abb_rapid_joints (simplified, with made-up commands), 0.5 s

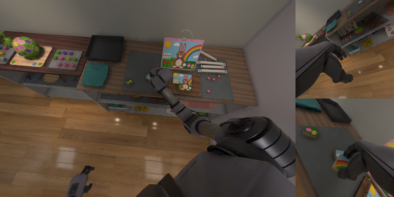R joints 7 10 96 -1 -67 19, 522 -358 89, 1 0 -100, 96 -29 1, 46, tips 15 16 124, 23 76 125, 5 76 126, -11 40 58, -27 38 53. L joints -51 54 133 29 -34 6, 259 332 96, 0 0 -100, -85 53 0, 60, tips 15 -9 124, 24 -84 126, 5 -84 126, -11 -40 66, -27 -38 59. Torso joints 600. Base. Head -39 69. Camera 203 -35 827, 28 -23 -93, -63 -77 0
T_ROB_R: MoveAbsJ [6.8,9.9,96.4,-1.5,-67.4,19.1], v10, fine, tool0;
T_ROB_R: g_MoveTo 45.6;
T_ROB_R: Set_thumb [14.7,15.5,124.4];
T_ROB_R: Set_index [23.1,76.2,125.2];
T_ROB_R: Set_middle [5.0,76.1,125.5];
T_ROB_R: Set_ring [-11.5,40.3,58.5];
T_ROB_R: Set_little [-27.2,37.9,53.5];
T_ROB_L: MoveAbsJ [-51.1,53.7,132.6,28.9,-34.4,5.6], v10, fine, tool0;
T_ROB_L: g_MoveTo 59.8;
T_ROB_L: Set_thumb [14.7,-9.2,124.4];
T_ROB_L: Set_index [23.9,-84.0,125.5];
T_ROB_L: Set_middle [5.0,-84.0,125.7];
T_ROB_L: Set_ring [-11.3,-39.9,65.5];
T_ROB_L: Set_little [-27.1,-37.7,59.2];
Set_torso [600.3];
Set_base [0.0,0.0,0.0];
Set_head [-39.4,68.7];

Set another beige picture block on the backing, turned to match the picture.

T_ROB_R: MoveAbsJ [-7.7,32.2,103.7,8.7,-64.8,41.1], v300, fine, tool0;
T_ROB_R: g_MoveTo 30.9;
T_ROB_R: Set_thumb [15.8,34.6,121.3];
T_ROB_R: Set_index [22.2,66.8,123.6];
T_ROB_R: Set_middle [5.0,66.7,123.4];
T_ROB_R: Set_ring [-11.4,40.9,57.0];
T_ROB_R: Set_little [-27.1,38.6,52.4];
T_ROB_L: MoveAbsJ [-51.0,53.6,132.6,28.8,-34.5,5.6], v10, fine, tool0;
T_ROB_L: g_MoveTo 59.7;
T_ROB_L: Set_thumb [14.6,-9.5,124.3];
T_ROB_L: Set_index [24.3,-84.1,125.6];
T_ROB_L: Set_middle [5.0,-84.2,125.7];
T_ROB_L: Set_ring [-11.5,-39.9,65.6];
T_ROB_L: Set_little [-27.1,-37.7,59.3];
Set_base [0.3,0.1,0.0];
